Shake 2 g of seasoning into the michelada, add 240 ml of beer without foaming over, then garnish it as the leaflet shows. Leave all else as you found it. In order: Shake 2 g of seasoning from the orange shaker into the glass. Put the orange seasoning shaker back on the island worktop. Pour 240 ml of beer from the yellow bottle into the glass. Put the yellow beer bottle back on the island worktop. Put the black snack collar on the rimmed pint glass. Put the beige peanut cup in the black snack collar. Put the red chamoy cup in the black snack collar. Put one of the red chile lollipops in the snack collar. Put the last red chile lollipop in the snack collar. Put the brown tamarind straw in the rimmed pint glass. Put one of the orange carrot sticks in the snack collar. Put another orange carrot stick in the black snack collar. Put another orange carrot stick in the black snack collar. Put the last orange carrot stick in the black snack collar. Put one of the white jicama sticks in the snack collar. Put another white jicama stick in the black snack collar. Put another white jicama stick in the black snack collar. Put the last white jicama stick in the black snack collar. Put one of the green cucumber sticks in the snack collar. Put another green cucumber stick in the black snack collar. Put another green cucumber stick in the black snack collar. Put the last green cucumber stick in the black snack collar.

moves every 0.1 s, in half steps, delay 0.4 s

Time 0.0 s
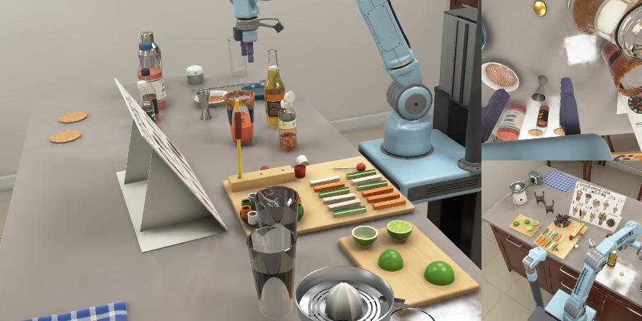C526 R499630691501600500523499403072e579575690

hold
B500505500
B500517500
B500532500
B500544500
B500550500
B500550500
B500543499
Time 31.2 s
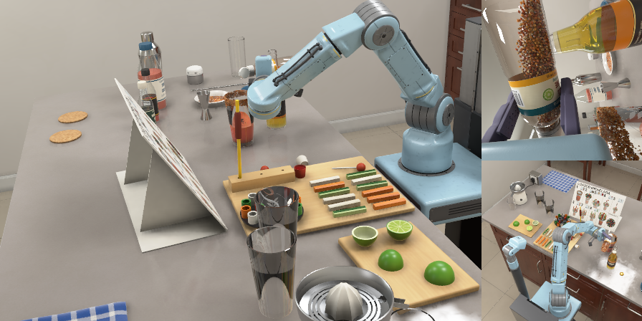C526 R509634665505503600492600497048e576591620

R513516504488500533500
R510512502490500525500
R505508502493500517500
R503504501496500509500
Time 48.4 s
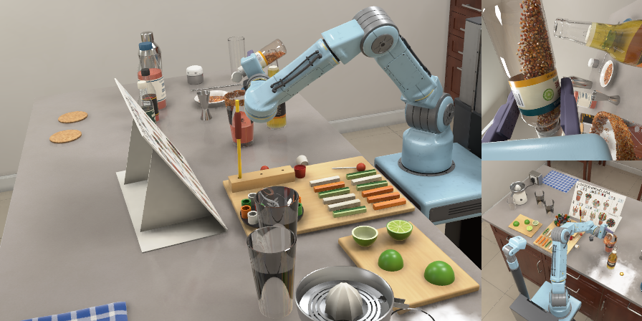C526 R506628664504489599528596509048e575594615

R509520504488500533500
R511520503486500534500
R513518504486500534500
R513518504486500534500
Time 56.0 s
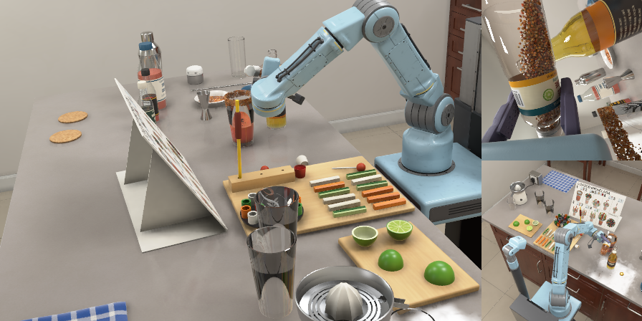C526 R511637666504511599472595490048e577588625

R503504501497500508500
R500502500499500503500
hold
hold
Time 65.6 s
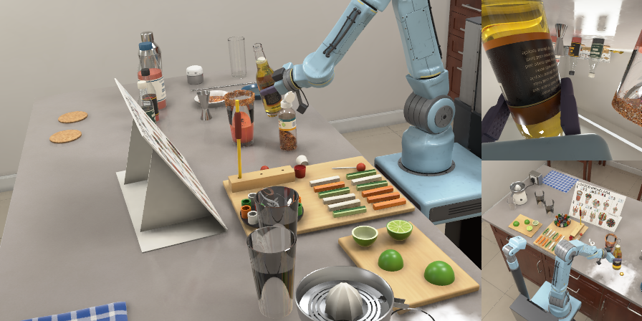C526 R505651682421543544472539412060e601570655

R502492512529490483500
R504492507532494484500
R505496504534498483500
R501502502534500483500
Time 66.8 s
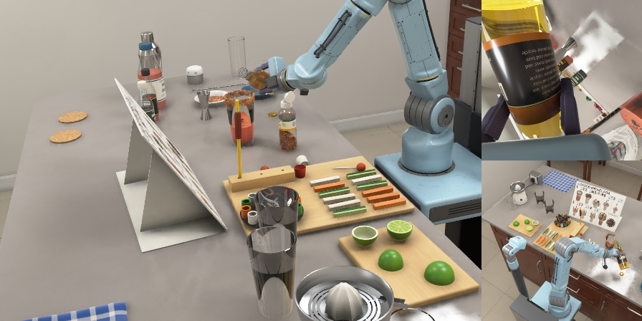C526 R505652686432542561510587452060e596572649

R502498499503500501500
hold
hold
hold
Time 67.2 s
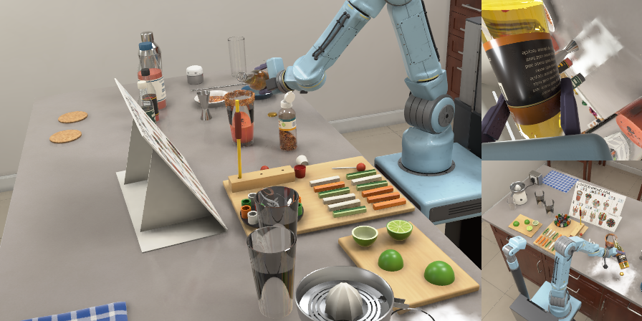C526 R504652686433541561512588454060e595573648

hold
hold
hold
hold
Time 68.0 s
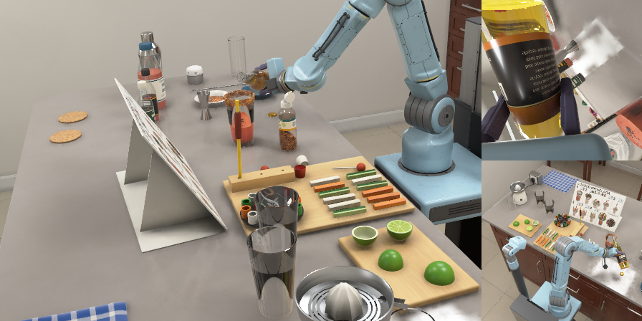C526 R505652686433541562512588454060e595573648

R503490505509500495500
R502494504508500498500
hold
hold
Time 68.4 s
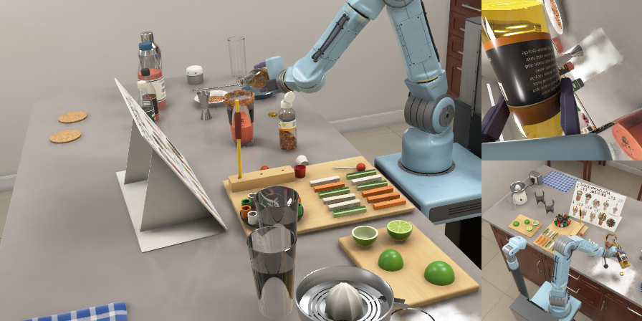C526 R505650688436536567519593468060e595573646

R502496499502500499500
hold
R500496500502500499500
hold
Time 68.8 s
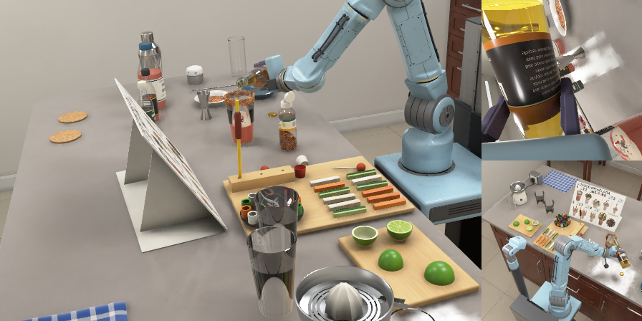C526 R505649688436535569520594471060e594573646

R501496502503500501500
R503496501504500500500
hold
hold
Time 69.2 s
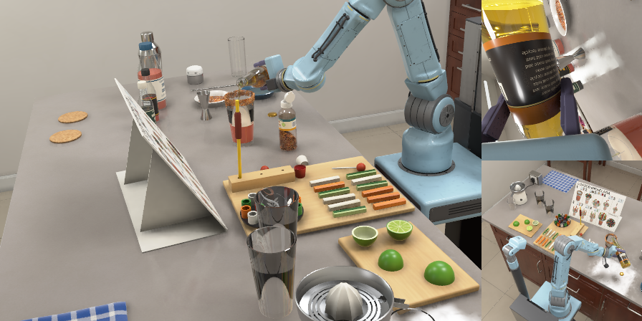C526 R505649688436535569521594471060e595573646

R500496500
hold
R500496500502500499500
hold
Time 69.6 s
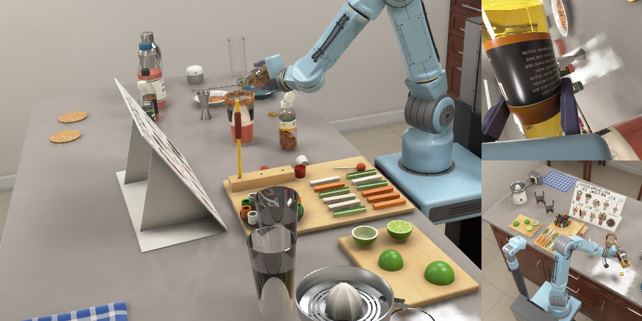C526 R506649688437534569521594473060e595573645

hold
hold
R502498499503500501500
hold
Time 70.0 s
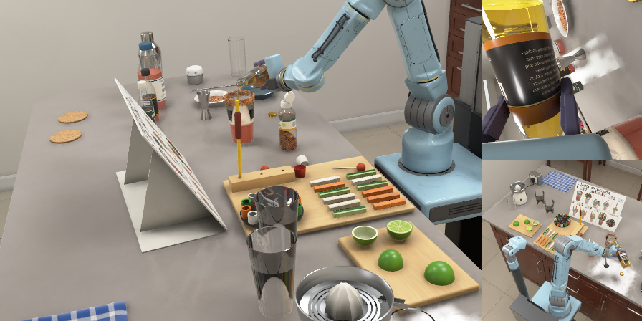C526 R506648688437534569522594473060e595573645

hold
R501496502
hold
R500498500502500499500
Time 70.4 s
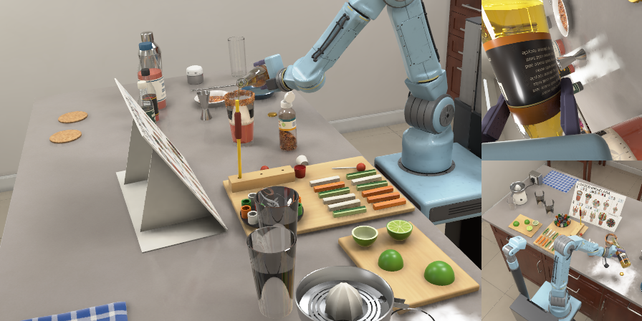C526 R506648688437534570521594474060e595573645

hold
hold
R502496499
hold
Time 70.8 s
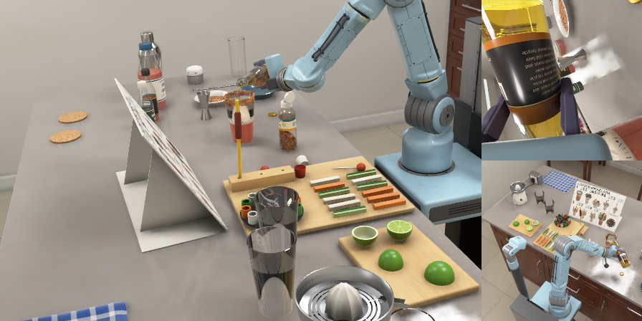C526 R506648688437534570522594474060e595573645

hold
hold
R501498502503500501500
hold
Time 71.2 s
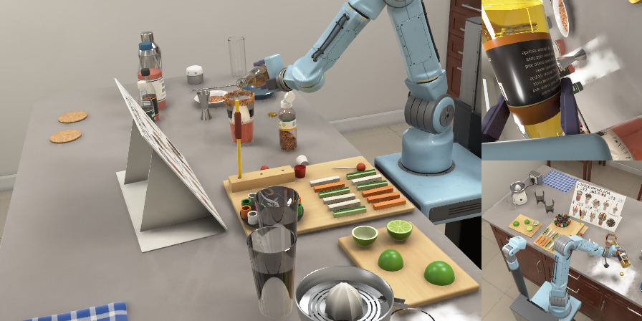C526 R506648688437534570522594474060e595573645

R500496500502500499500
hold
hold
hold
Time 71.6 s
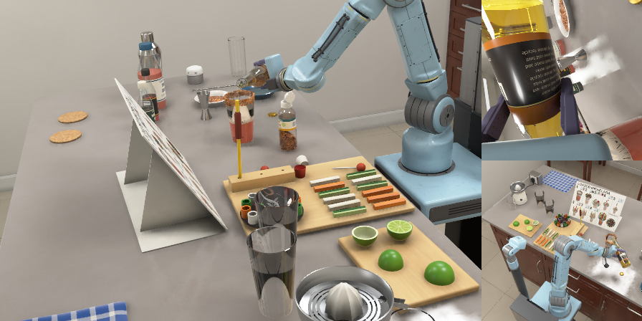C526 R506648689437533570522594475060e595573645

hold
hold
R500498500503500501500
hold
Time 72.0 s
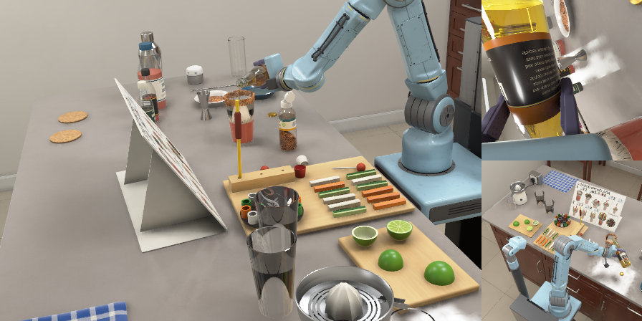C526 R506648688437533570522594475060e595573645

hold
R503496501502500499500
hold
hold
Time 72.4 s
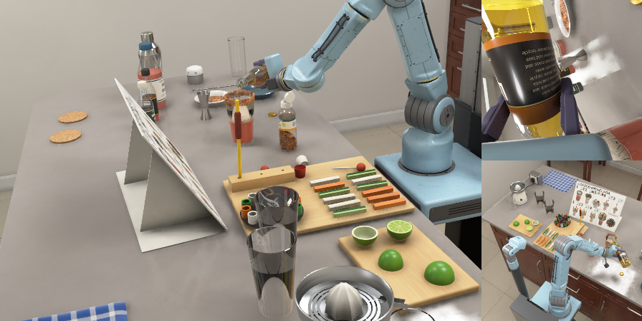C526 R506648689437533570522594476060e594573645

hold
hold
hold
hold
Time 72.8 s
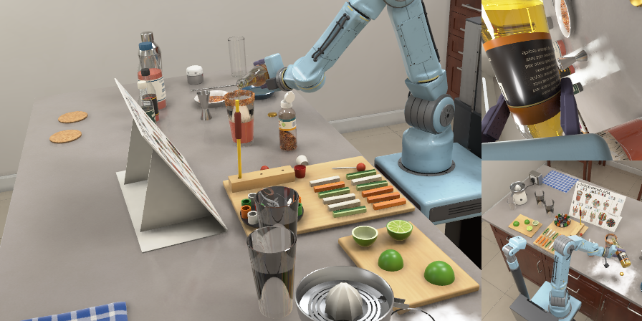C526 R506648689437533570523594476060e595573645

hold
R500496500502500499500
hold
hold
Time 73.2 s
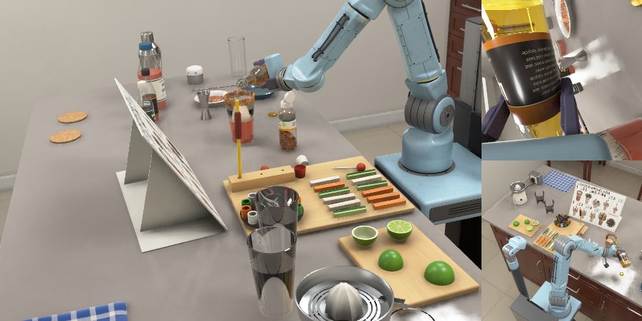C526 R506648689437533570523594476060e595573645

R500498500503500501500
hold
R502498499
hold
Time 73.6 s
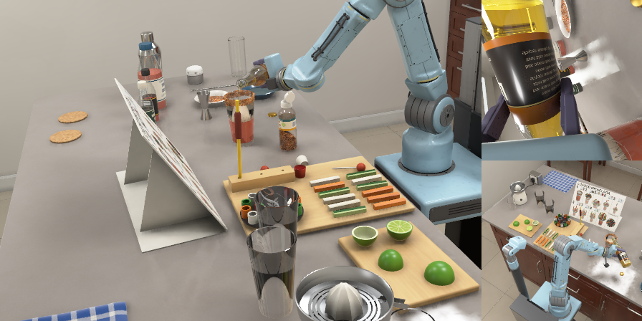C526 R506647689437533571523594477060e595573645

hold
hold
R501496502502500499500
hold
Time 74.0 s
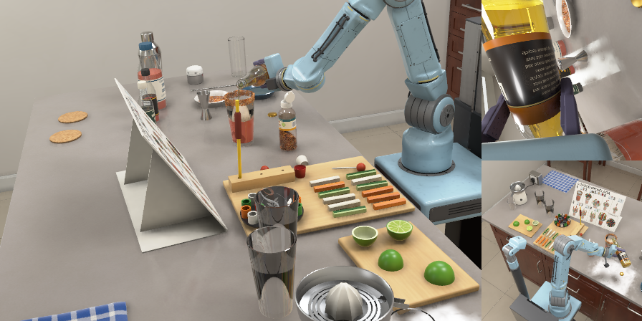C526 R506647689437532571523595477060e595573645

hold
hold
hold
R500498500503500501500
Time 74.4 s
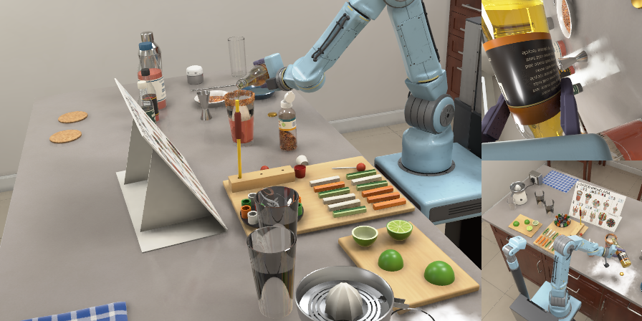C526 R506647689438532571524595478060e595573645

hold
hold
R502496499
hold
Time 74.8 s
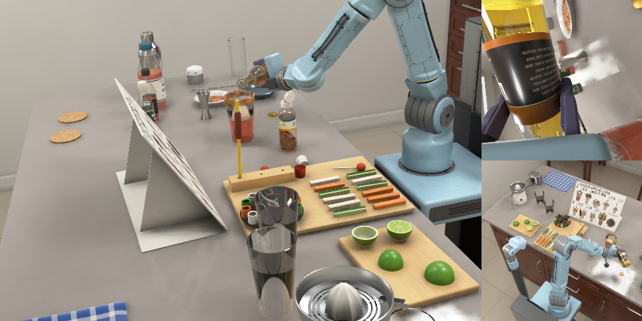C526 R506647689437532571524595479060e595573645

hold
hold
hold
hold
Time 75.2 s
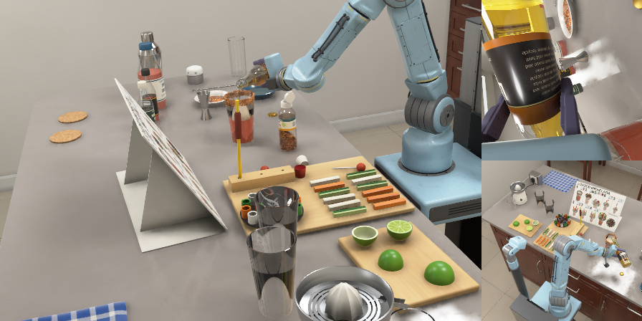C526 R506647689437532571524595479060e595573645

hold
R500498500502500499500
hold
R500496500502500499500
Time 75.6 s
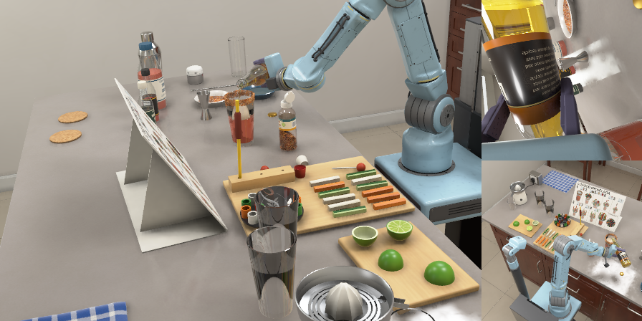C526 R506647689437532571524595479060e595573645

R501494502504500498500
hold
hold
hold
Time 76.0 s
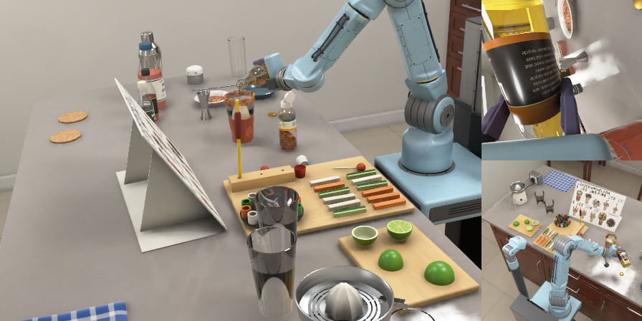C526 R506647689438532571525595479060e595573645

R502496499
hold
R500498500503500501500
R500498500
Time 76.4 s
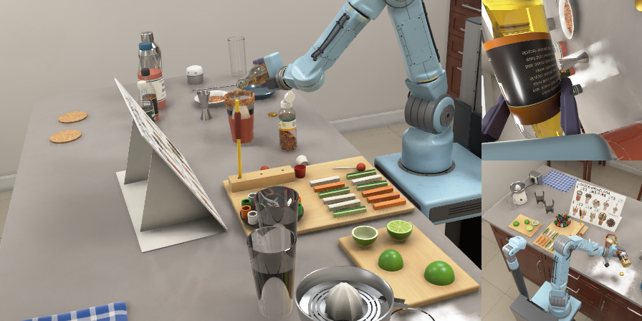C526 R506646689438532572525595480060e595573645

hold
hold
hold
R500498500502500499500
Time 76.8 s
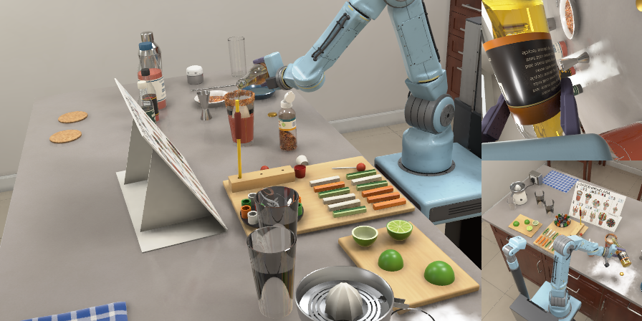C526 R506646689438531572525595481060e595573645

R500496500
hold
hold
hold
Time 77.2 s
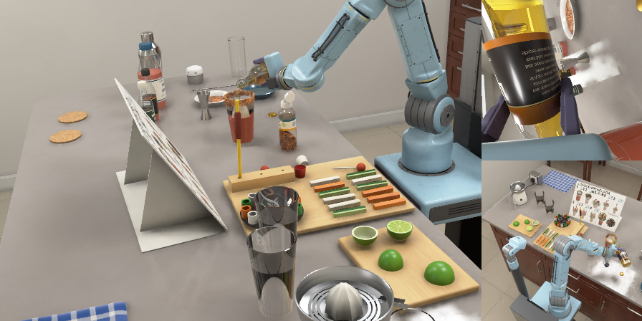C526 R506646689438531572526595481060e595573645

hold
hold
R500496500502500499500
hold
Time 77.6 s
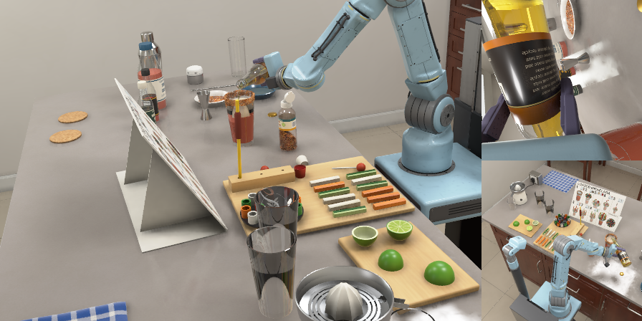C526 R506646689438531572526595482060e595573645

R502496499503500501500
hold
hold
hold
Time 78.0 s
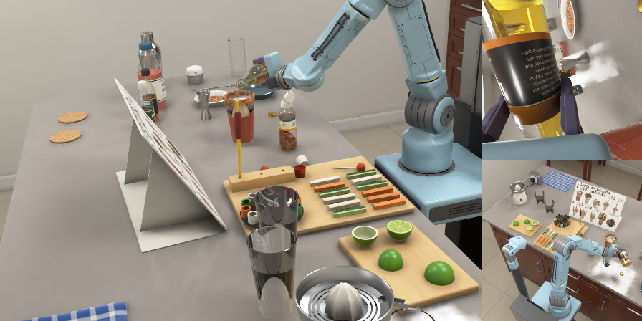C526 R506646689438531572526595482060e595573645

hold
hold
R500498500502500499500
hold
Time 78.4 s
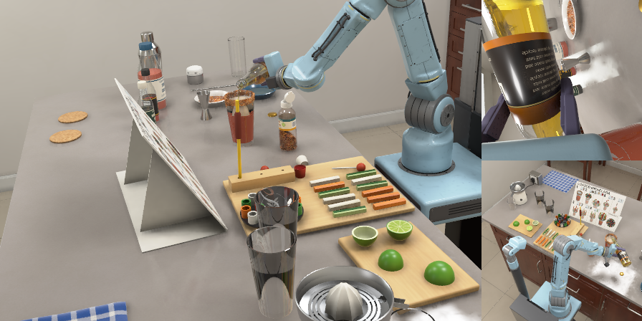C526 R506645689438530573526595483060e595573645

hold
R500496500
hold
hold
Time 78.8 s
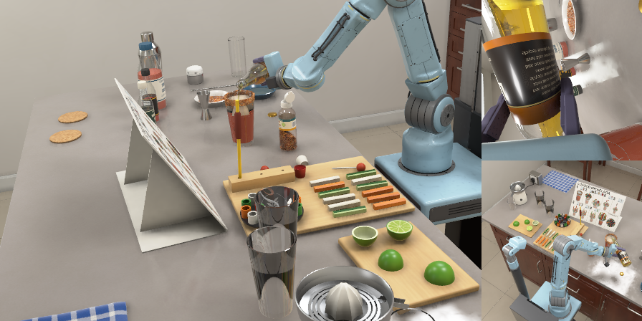C526 R506645689438530573526595483060e595573645

hold
hold
hold
hold
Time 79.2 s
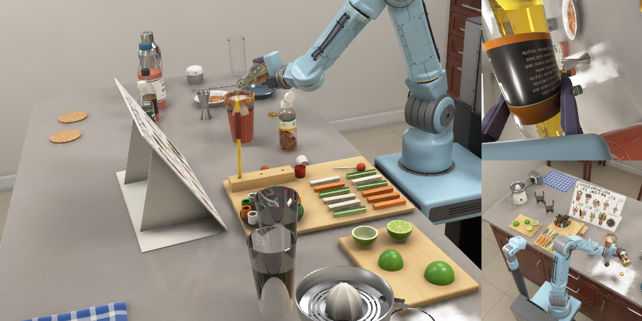C526 R506645689438530573526595483060e595573645

hold
hold
hold
R501498502502500499500
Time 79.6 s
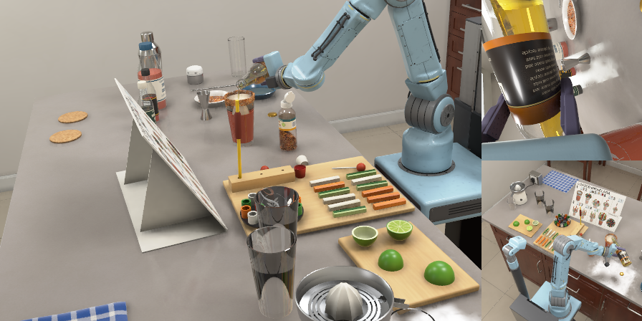C526 R506645689438530573526595483060e595573645

hold
hold
hold
hold
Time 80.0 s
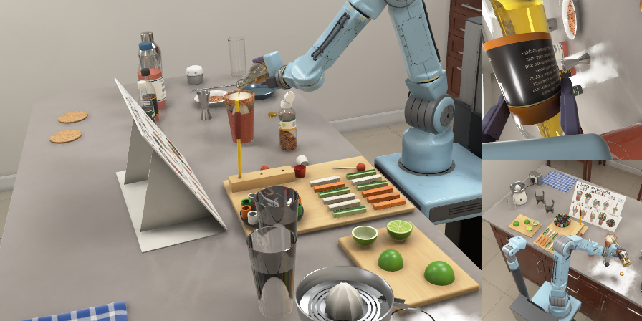C526 R506645689438530573527595483060e595573645

R502496499
hold
hold
hold
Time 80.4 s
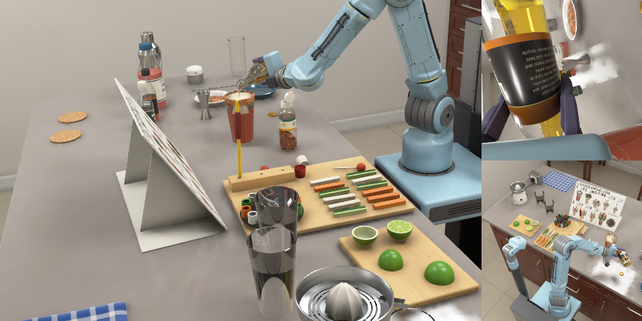C526 R506645689439530573527595484060e595573645

hold
R500498500503500501500
hold
hold
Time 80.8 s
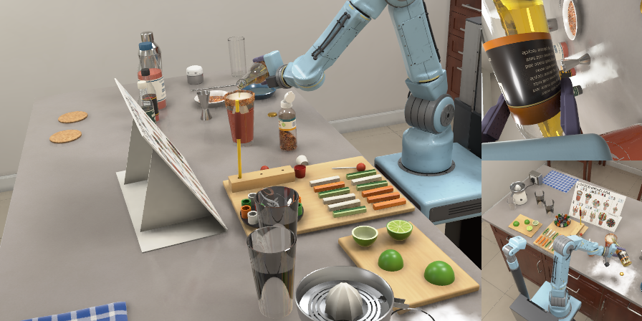C526 R506645689438530573527595484060e596573645

hold
hold
hold
hold
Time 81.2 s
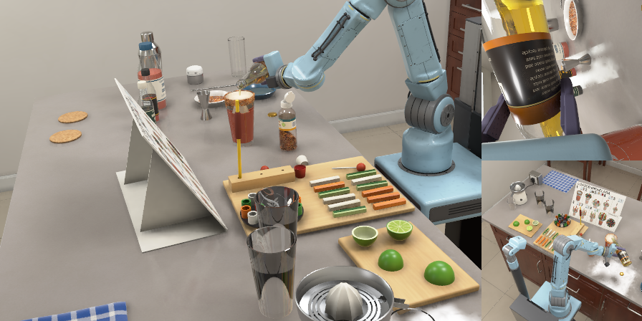C526 R506645689438529573527595485060e595573645

hold
hold
hold
hold
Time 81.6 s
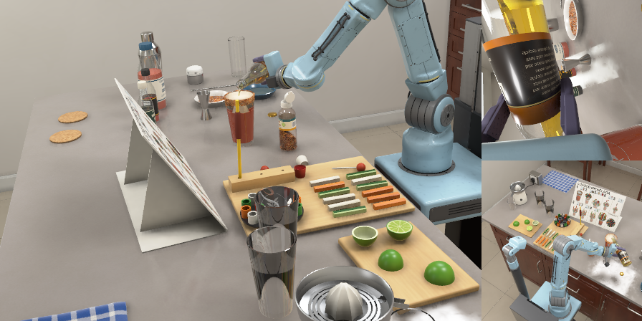C526 R506645689438529573527595485060e595573645

hold
hold
R499500498498500501500
R498510496489500505500
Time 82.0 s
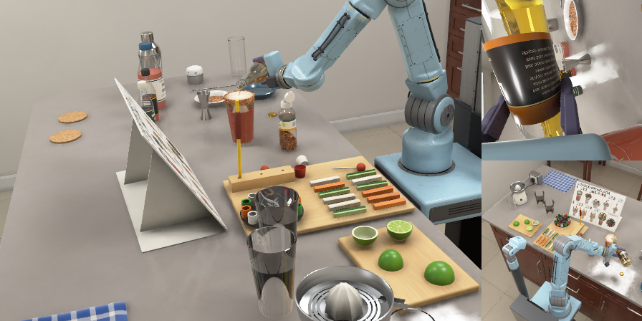C526 R506645689438529573527595485060e595573645

R498518496482500509500
R500514496486500507500
R501506497493500504500
hold
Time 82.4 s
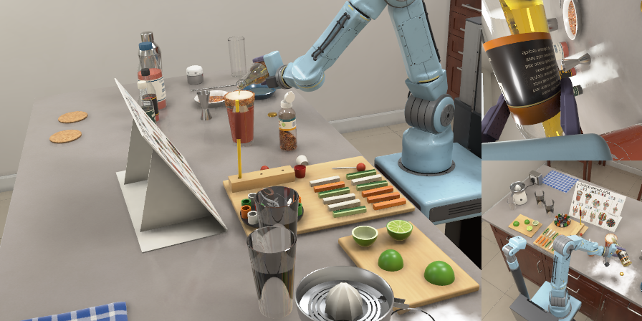C526 R506646689438532572524595479060e595573645

R500500500
hold
hold
hold
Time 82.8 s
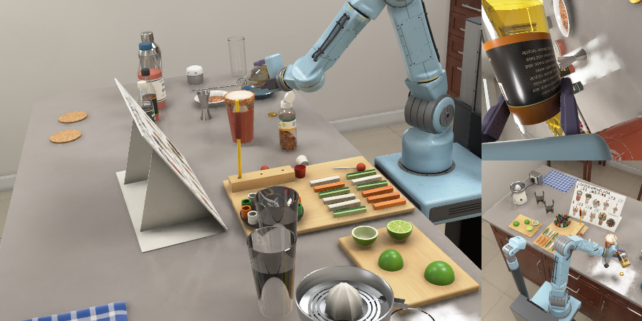C526 R506648688437534570522594474060e595573646

hold
hold
hold
hold
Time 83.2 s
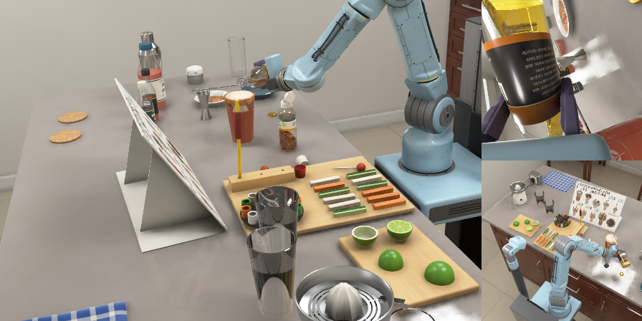C526 R506648688437534570522594474060e595573646

hold
hold
hold
hold
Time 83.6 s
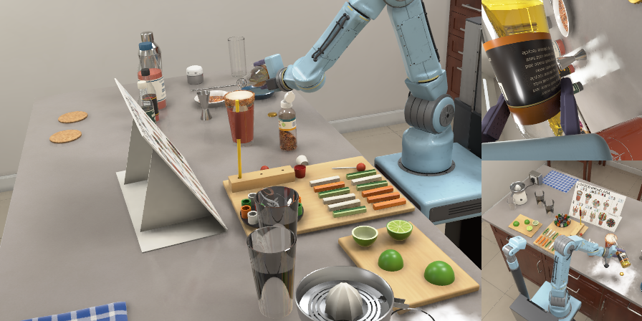C526 R506648688437534570522594474060e595573646

hold
hold
hold
hold
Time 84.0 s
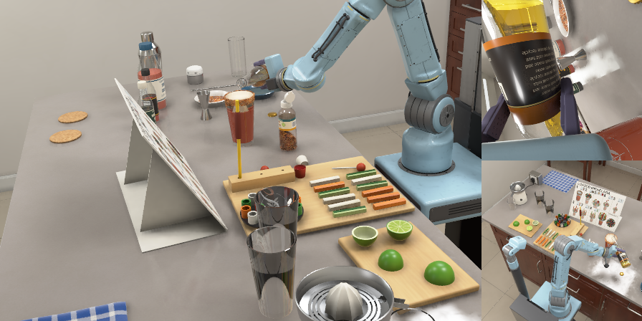C526 R506648688437534570522594474060e595573646

hold
hold
hold
hold
